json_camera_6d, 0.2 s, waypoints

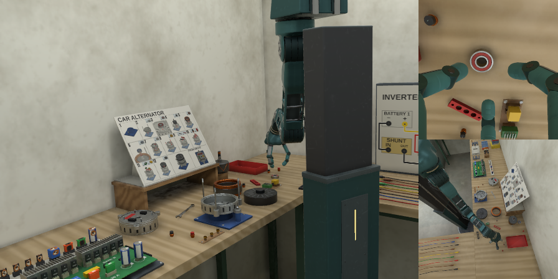R 318 112 1961, 7 98 17, 38 13 -92, 55, tips 0 -36 152, 31 18 152, -31 18 153. Base. Camera 552, -6 -98 -18
{"arm": {"position": [0.318, 0.112, 1.961], "rotation": [0.923, -0.128, 0.363, 0.379, 0.133, -0.916], "gripper": 0.055, "thumb": [0.000, -0.036, 0.152], "index": [0.031, 0.018, 0.152], "middle": [-0.031, 0.018, 0.153]}, "base": [0.000, 0.000, 0.000]}

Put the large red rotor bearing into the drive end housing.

{"arm": {"position": [0.319, 0.111, 1.958], "rotation": [0.923, -0.126, 0.363, 0.379, 0.137, -0.915], "gripper": 0.056, "thumb": [0.000, -0.036, 0.152], "index": [0.031, 0.018, 0.152], "middle": [-0.031, 0.019, 0.153]}, "base": [0.018, 0.000, 0.004]}
